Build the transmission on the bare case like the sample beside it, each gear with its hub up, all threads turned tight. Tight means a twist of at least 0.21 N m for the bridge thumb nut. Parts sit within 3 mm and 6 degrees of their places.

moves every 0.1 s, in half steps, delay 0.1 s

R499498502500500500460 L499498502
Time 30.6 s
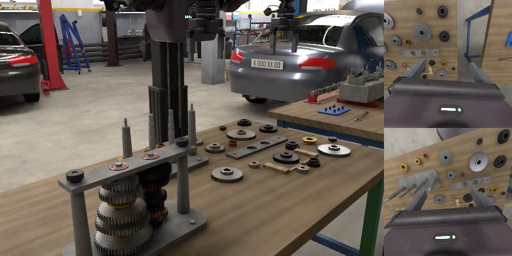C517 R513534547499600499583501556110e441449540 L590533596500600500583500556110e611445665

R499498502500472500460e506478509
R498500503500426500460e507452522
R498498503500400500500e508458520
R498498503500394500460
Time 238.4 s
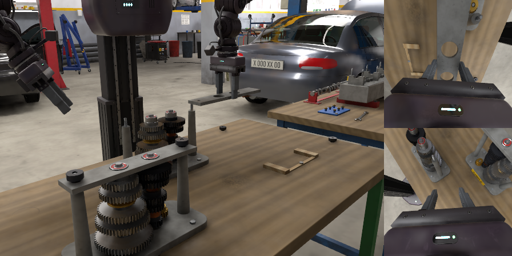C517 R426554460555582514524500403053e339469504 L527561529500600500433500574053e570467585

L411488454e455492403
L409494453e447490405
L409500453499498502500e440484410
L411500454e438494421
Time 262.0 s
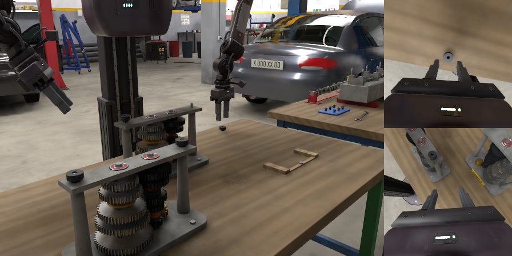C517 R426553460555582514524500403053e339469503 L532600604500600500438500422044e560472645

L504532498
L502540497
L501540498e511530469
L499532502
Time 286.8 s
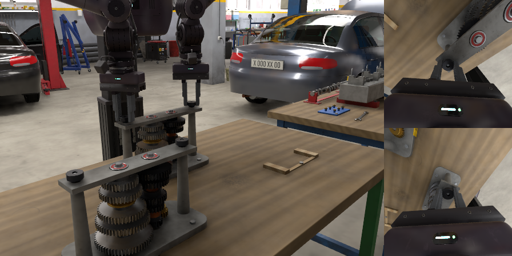C517 R456567479500600500412500547027e388472471 L501566523500600500403500523027e549449553

R501500505501602498500 L502498504502602501500
R501500505501602498500e500508500 L502498504502602501500e492490498
R502500504502602501500 L501498503500602500500
R502500504502602501500e505494499 L502498504500602500500e498500499
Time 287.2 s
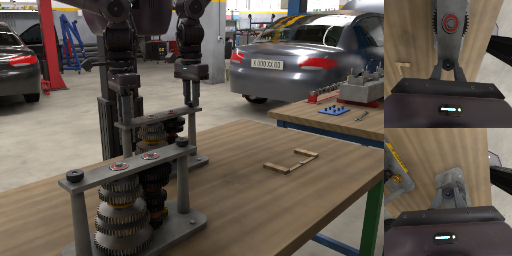C517 R456567480500600500471500596027e387473471 L501566523500600500448500585027e546446552

R502500504500602500500 L502498504500602500500e502502501
R502500504500602500500 L501498503500602500500e502502501
R501500503501602498500 L501498503500602500500e500500500
R502500501501602498500 L501498503500602500500
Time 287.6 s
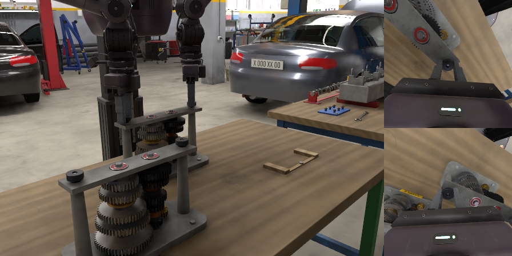C517 R456567480500600500538500593027e387473471 L501566523500600500514500599027e547446553

R502500501500602500500e500508500 L501498503500602500500
R502500501500596500500 L502498504500594500500
R502500501501560498500 L502498504500558500500
L502498504500520500500
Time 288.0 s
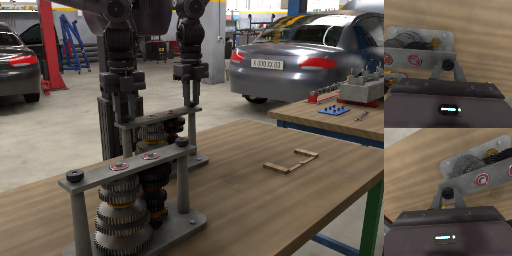C517 R456567480500600500593500536027e387475471 L501566523500600500581500558027e543442551

hold
R500500500500500500500
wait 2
R500500500500500500510 L502498504500500500510
R500500500500500500509 L502498504500500500509
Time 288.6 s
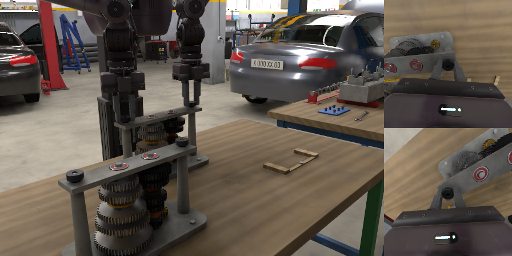C517 R456567480500600500595500532027e386475471 L501566523500600500584500555027e543441551

hold
L501498503500498500500
hold
hold
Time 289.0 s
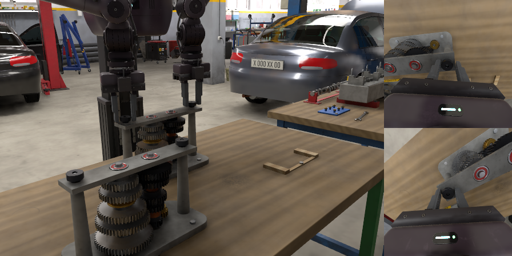C517 R456567480500600500595500532036e386475471 L501566523500600500584500555036e543441551

R501496503500492500500 L498500503500492500500
R500496504500454500500 L498500503500456500500
R500498504500416500500 L501498503500418500500
R501500503500402500500e507484497 L501498503500402500500
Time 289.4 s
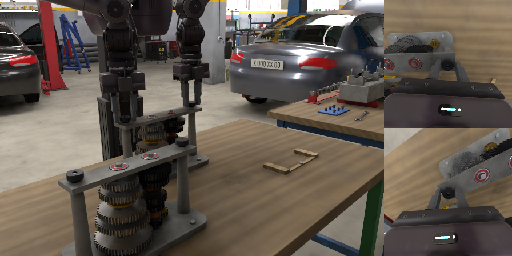C517 R456567480500600500584500554036e387475471 L500566523500600500568500573036e545444552

R502500504500400500500 L501500503498398499500
R501498503498398499500 L501500503498398499500
R501498503498398499500 L499500502500400500500
R499498502500398500500e508488498 L499498502500400500500
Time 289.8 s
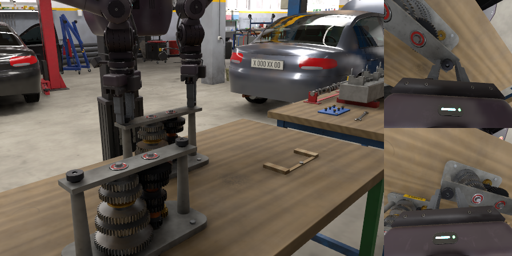C517 R456567480500600500532500595036e387472471 L501566523500600500507500600036e549449553

R499498502500398500500 L501498503500398500500
R501498503500400500500e511484497 L501500503500398500500
R501498503500398500500 L499500502498398499500
R499498502500398500500 L501500503498398499500e509522505
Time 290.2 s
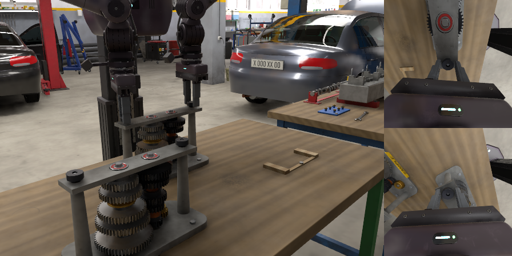C517 R456567480500600500456500590036e389469471 L501566523500600501435500576036e553455555

R501498503500398500500 L500500504500398500500
R501498503498398499500e510484499 L498498503500398500500
R500500504498398499500 L501498503500398500500
R501498503500398500500 L499500502500400500500
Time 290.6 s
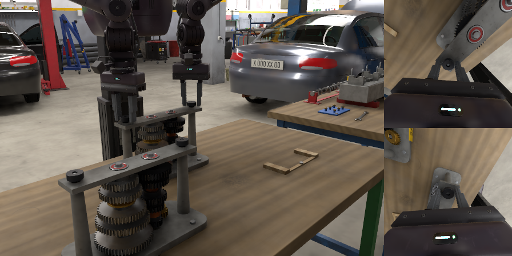C517 R456567480500600500402500522036e390465471 L501566523500600500400500497036e556462557

R501498503500398500500e510482499 L499500502500398500500e503518502
R499498502498400499500 L499498502500398500500
R501498503500400500500 L501498503498400499500
R501498503500398500500e512482500 L501500503498398499500
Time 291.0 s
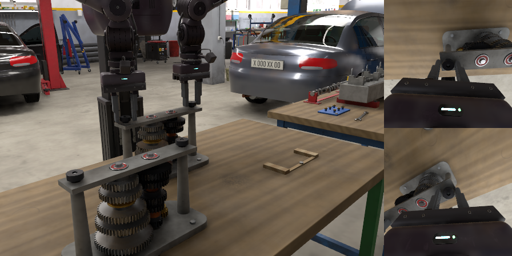C517 R456567480500600499410499455036e391462470 L501566523499600500425500434036e557465558

R501498503501398498500 L501500503500398500500
R501498503500398500500 L499498502500398500500
R499500502498398499500e503500499 L499498502500398500500e499498495
R499500502498398499500 L501500503500400500500e498490496
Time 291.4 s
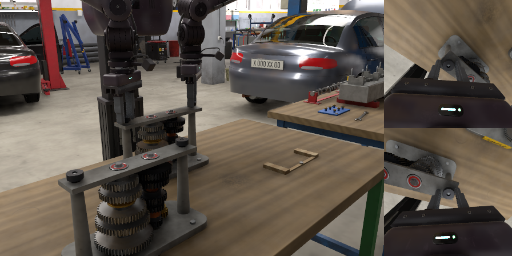C517 R456567480500600500478500402036e393459471 L501566523500600500503500400036e558470560

R499498502500398500500e498504499 L499498502500398500500
R499498502500398500500 L498498503500398500500e498498496
R499498502500400500500 L501500503500398500500e499490495
R501498503500398500500e497506498 L499500502500398500500
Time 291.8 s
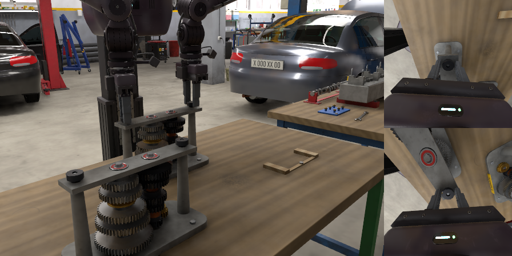C517 R456567480500600500553500415036e393458471 L501566523500600500572500431036e558469560

R500498504500404500500 L501500503500406500500e501500498
R498500503500442500500 L499498502500442500500e496490495
L499498502500480500500
R501498503500498500500
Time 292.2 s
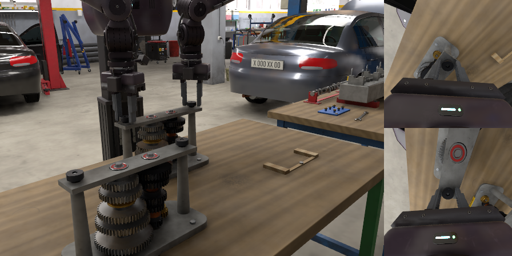C517 R456567480500600500589500455036e393459471 L501566523500600500598500478036e557468559

hold
R501498503500500500464 L501498503500500500464
hold
hold
hold
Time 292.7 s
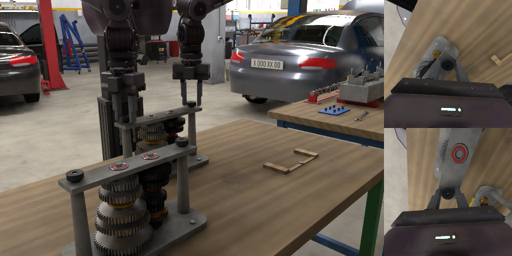C517 R456567480500600500590500456036e393459471 L501566523500600500598500480036e557468559

hold
L501500503
R499498502498508499500 L501500503500508500500
R499498502500544500500 L501500503500544500500
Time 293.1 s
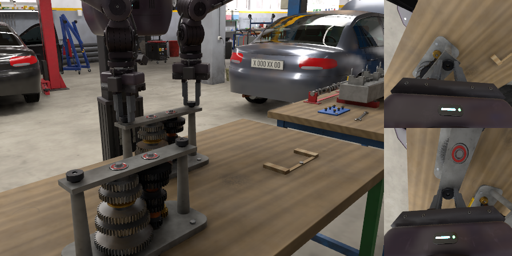C517 R456567480500600500589500455027e393459471 L501566523500600500598500479027e558468559

R499500502500582500500 L501500503500582500500e496482495
R499500502500598500500 L501500503500598500500
R499500502500602500500 L501500503500602500500e494478494
R499500502500602500500 L501500503500602500500
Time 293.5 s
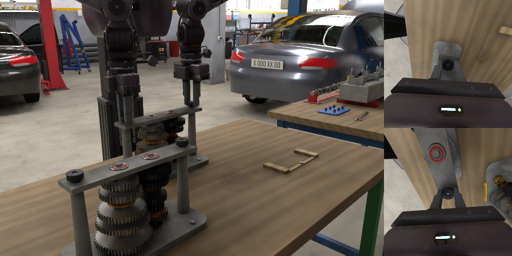C517 R456567480500600500538500408027e391463471 L501566523500600500560500420027e556464558

R499500502500602500500 L500500504500602500500e492476493
R498500503500602500500 L500500504500602500500
R498500503502602501500e500512500 L500500504500602500500e492476493
R498500503502602501500 L500500504500602500500
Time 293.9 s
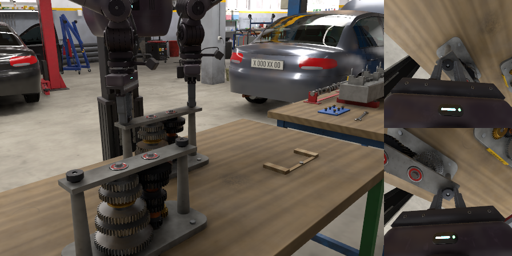C517 R456567480500600499462500408027e389467471 L501566523500600500486500401027e554458556

R498500503502602501500 L500500504500602500500e486474489
R497500505502602501500 L500500504500602500500
R497500505502602501500 L500500504500602500500
R499500506502600501500 L500500504500602500500
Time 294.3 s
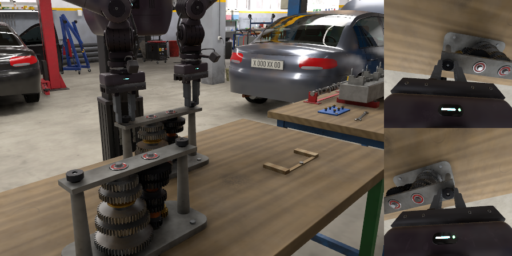C517 R456567479500600499408499462027e388470471 L501566523500600500420500440027e551453554

R499500506503600499500e501512503 L500500504500602500500e482472491
R499500506503602499500 L501500505500602500500
R499500506503602499500 L501500505500600500500
R500500504503602499500e503496499 L501500505500600500500e490488494
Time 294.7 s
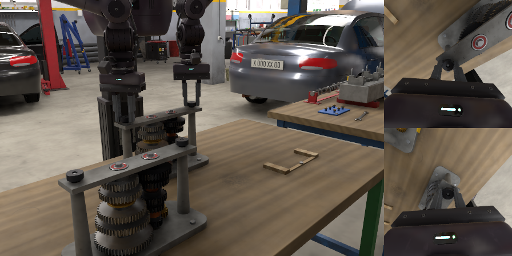C517 R456567479500600499404500529027e388472471 L501566523500600500400500504027e548448553

R501500505502602501500 L501500505500602500500e493496496
R501500505500602500500 L501500505501602498500e499504497
R501500505500602500500e503504499 L501500505501602498500e501504498
R501500505500602500500e504488498 L501500505500602500500
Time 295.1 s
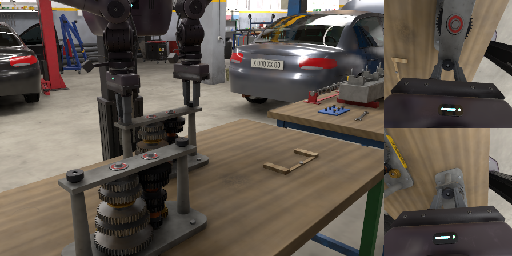C517 R456567480500600500453500588027e387473471 L500566523500600500432500573027e547447553

R502500504502602501500 L502500504500602500500e497500498
R502500504502602501500 L502500504501602498500e501506498
R502500504500602500500e500508500 L502500504500602500500e503508499
R502500504500602500500e501494498 L502500504500602500500
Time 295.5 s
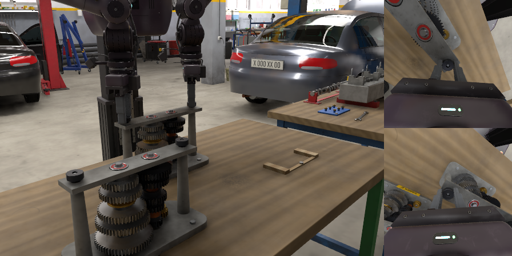C517 R456567480500600500538500592027e387473471 L500567523500600500513500599027e547446553

R502500501501602498500 L502500504500602500500
R502500501501602498500e502506501 L502500504500602500500
R502500501500594500500 L502500504500594500500
R502500501501558498500 L502500504500558500500
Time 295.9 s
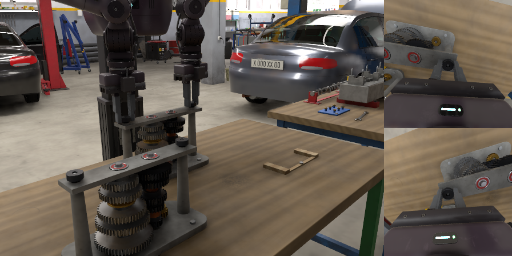C517 R456567480500600500591500541027e387473471 L500567523500600500578500563027e543441551

R500498500501520498500 L502500504500520500500
hold
hold
R500498500500500500510 L502500504500498500510
R500498500500500500509 L502500504500498500509
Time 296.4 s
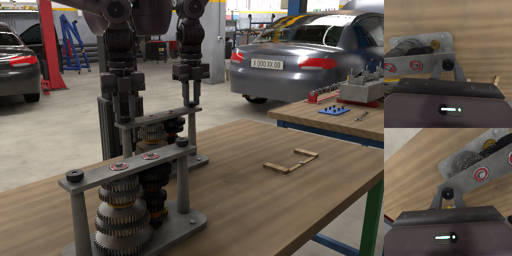C517 R456567480500600500595500532027e387474471 L500567523500600500583500555027e542441551

hold
hold
hold
hold
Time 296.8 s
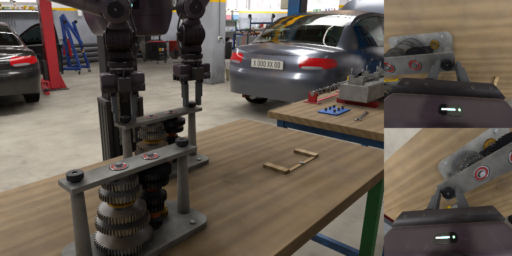C517 R456567480500600500595500532036e387474471 L501567523500600500583500556036e542441551

R500498504500476500500 L499498502498478499500
R501500503500434500500 L499498502498436499500
R501500503500408500500 L499500502500406500500
R502498504500400500500e507484497 L501500503500398500500
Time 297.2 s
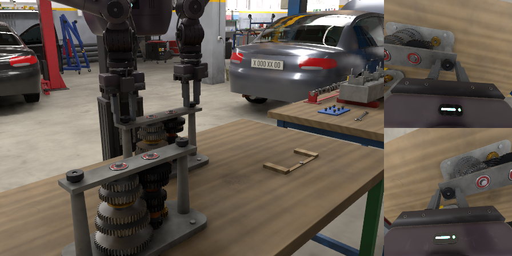C517 R456567480500600500573500569036e387473471 L501567523500600500552500585036e545444552

R502498504500398500500 L501500503500398500500
R501498503500398500500 L501498503500400500500
R499498502500398500500e508486498 L501498503500400500500
R499498502498398499500 L499500502500398500500
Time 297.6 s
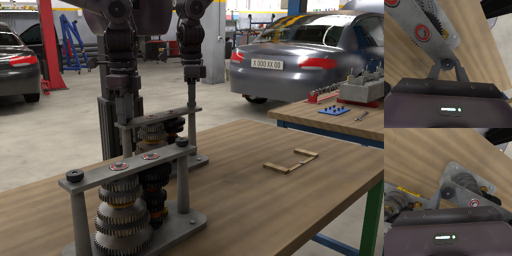C517 R456567480499600501503499600036e389469471 L501567523500600500477500597036e550451554

R501498503498398499500 L499500502498398499500
R501500503500398500500e510484499 L501498503498398499500e514522508
R501498503500398500500 L500498504500398500500
R501498503500400500500 L501500503500400500500
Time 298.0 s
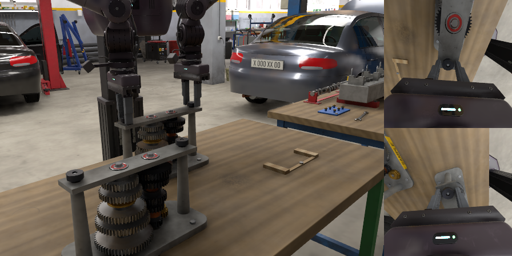C517 R456567480499600500438500579036e390467470 L501567523500600500420500561036e552455555

R500498504500400500500e510484499 L499500502500400500500
R499498502498398499500 L499500502500398500500
R499498502498398499500e508480498 L499500502498398499500e508520507
R498500503500398500500 L501498503498398499500
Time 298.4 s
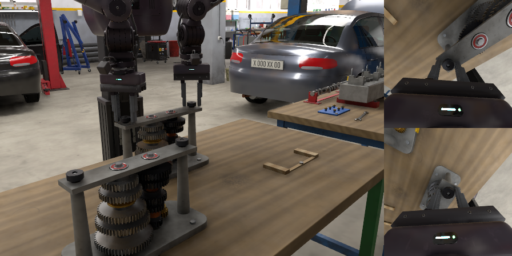C517 R456567480500600500400500503036e391462470 L501567523500600500403500477036e555462557

R501498503500398500500 L498498503500398500500
R501498503500398500500e513482501 L500500504500398500500
R501498503500398500500e504494500 L501500503500400500500e505518503
R501498503498400499500 L499498502500400500500
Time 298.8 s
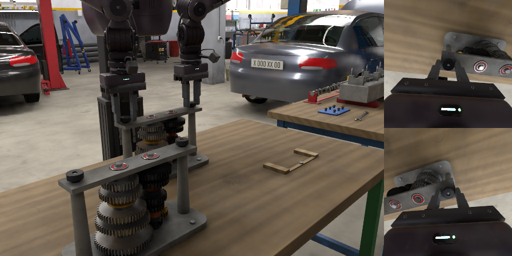C517 R456567480500600500428500431036e393460471 L501567523500600500447500415036e557467559

R499500502498400499500 L499498502500398500500
R499498502500398500500e498506499 L499500502500398500500
R501498503500398500500 L501500503500398500500e499500497
R499500502500398500500 L501500503500398500500e498490496
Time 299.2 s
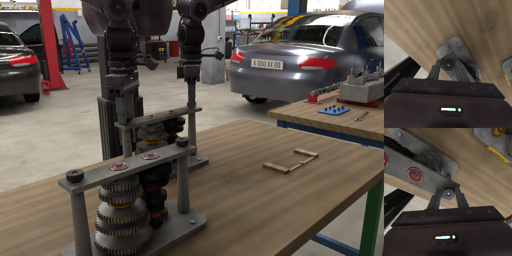C517 R456567480500600500497500400036e393460471 L501567523500600500523500403036e558470560

R499498502500422500500e503498499 L499498502500422500500
R501498503500464500500 L499498502500464500500
hold
hold
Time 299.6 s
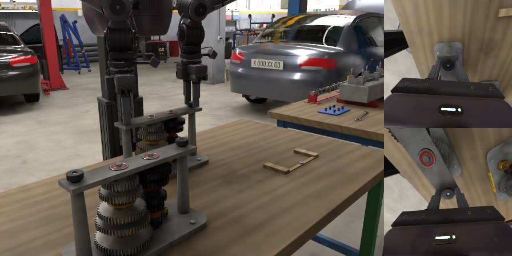C517 R456567480500600500533500405036e393459471 L501567523500600500556500417036e558470560

R499498502500500500464 L501500503500500500464
hold
hold
hold
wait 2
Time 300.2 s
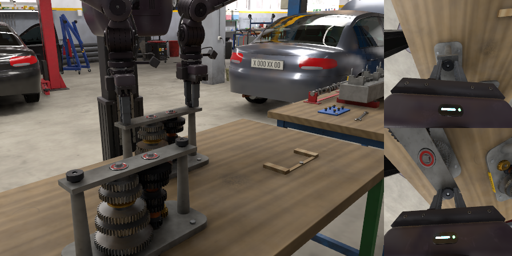C517 R456567480500600500533500405027e393459471 L501567523500600500556500417027e558470560

R501500503500508500500 L498498503500508500500
R501500503500546500500 L498498503500542500500
R499500502500586500500 L498498503500580500500
R498500503500604500500 L498498503500596500500
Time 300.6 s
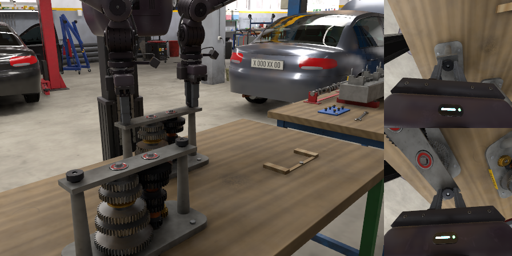C517 R456567480500600500518500402027e392460471 L501567523500600500544500410027e558469560

R498500503500608500500 L498498503500600500500e492478490
R498500503500608500500 L498498503500600500500
R500500504500608500500e498516499 L498498503500600500500
R500500504500606500500 L500498504500598500500e492478493
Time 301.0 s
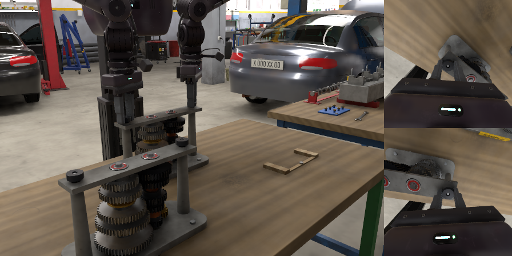C517 R456567479500600499433500426027e390465470 L501567523500600500461500408027e556464558

R500500504500608500500 L499498506500600500500
R500500504502608501500 L499498506500600500500e489474491
R500500504502606501500 L499498506500598500500
R500500504500606500500e498510499 L499498506500598500500
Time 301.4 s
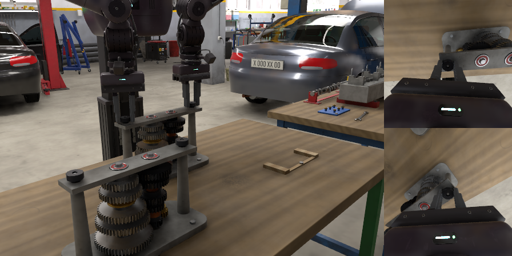C517 R456567479500600500400500500027e389469471 L501567523500600500408500461027e554458556

R500500504500608500500 L500498507500600500500
R500500504500608500500 L500498507500600500500
R500500504500606500500 L501498505500600500500e485472491
R500500504502606501500 L501498505500600500500
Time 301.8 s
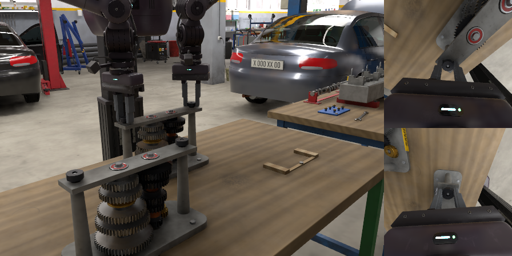C517 R456567480500600500425500566027e388471471 L500567523500600500403500526027e552455555

R501500503502604501500e500510500 L501498505500598500500
R501500503500584500500e505496499 L503498507500598500500
R501500503500562500500e504488498 L503498507500600500500
R501500503501554498500 L504498505500600500500e490488497
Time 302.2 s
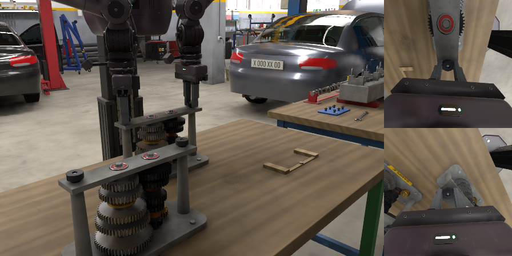C517 R456567480500600500489500599027e388472471 L500567523500600500448500586027e548449553

R501500503500550500500 L504498505500596500500e496494500
R501500503502532501500 L504498505500578500500
L504498505500560500500e502502501
R501500503500506500500 L502498504500552500500e510512503
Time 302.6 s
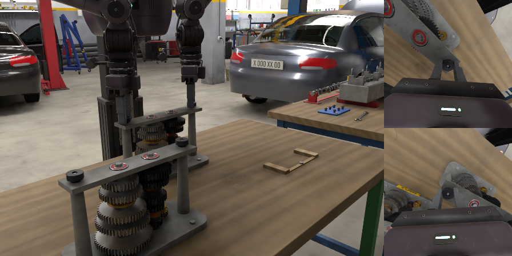C517 R456567480500600500521500598027e388472471 L500567523500600500521500598027e547446552

L502498504500548500500
L502498504500530500500
hold
hold
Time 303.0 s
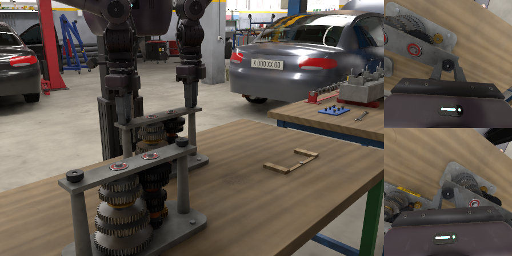C517 R456567480500600500522500597027e388472471 L500567523500600500546500589027e547447552

L503498502500502500517
hold
hold
hold
hold
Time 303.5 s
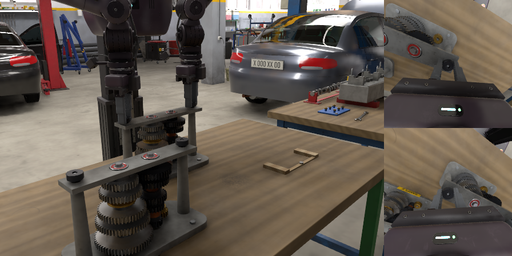C517 R456567480500600500523500597027e387472471 L501567523500600500547500588041e547446552

hold
R501500503500504500500 L501496503
R501500503500524500500 L501474505
R501500503500542500500 L505452510
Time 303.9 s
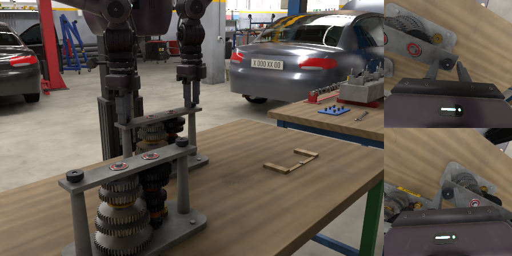C517 R456567480500600500525500597027e387472471 L501566523500600500547500588044e547446553

R501500503500532500500 L521440524
L537438539
L556446554
L565454567e552484604
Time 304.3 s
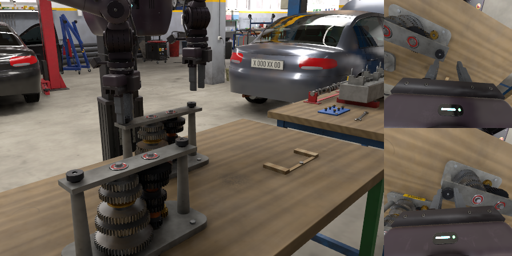C517 R456567480500600500540500592027e387473471 L507553529500600499547501588044e552438563

L566458570e563516617
L561460565e561542620
L551468551501500498500e541542599
L536478538
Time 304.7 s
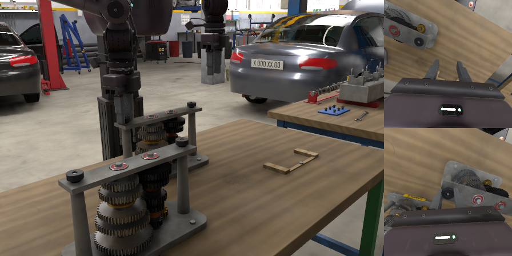C517 R456567480500600500540500592027e387473471 L521544543499600499547501588044e565440589

L519488519
hold
hold
hold
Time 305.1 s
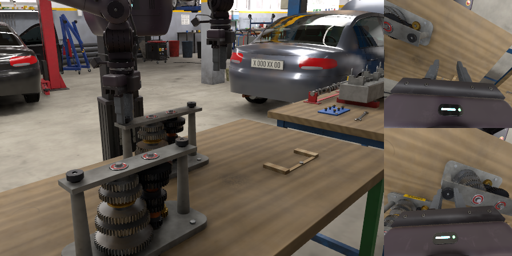C517 R456567480500600500540500591027e387473471 L525542547500600500547500588044e567443599

R501500503500504500517
hold
hold
hold
